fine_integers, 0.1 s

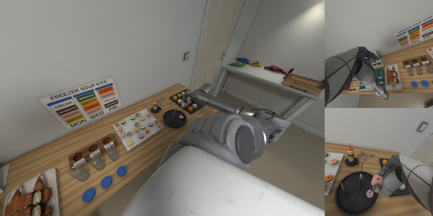R 287 -739 184, 22 20 -95, 67 -75 0, 16, tips 15 28 134, 16 72 135, 7 49 67, -11 46 60. L 473 118 636, 0 0 -100, -100 0 0, 104, tips 9 10 133, 25 -112 135, 6 -113 135, -11 -113 131. Base. Head -59 43. Camera 95 -73 765, 37 -63 -68, -86 -51 0
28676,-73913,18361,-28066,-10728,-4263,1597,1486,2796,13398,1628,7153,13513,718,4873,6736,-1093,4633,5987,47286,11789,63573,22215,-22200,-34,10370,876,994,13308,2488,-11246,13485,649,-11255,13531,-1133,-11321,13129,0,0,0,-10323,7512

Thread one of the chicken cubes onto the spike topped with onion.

28655,-73991,17423,-28073,-10722,-4263,71,1386,3796,13098,1747,6189,13223,719,4794,6797,-1089,4549,6044,47312,11783,63562,22213,-22198,-28,10370,876,994,13308,2488,-11246,13485,649,-11255,13531,-1133,-11321,13129,-7,9,3,-10318,7512
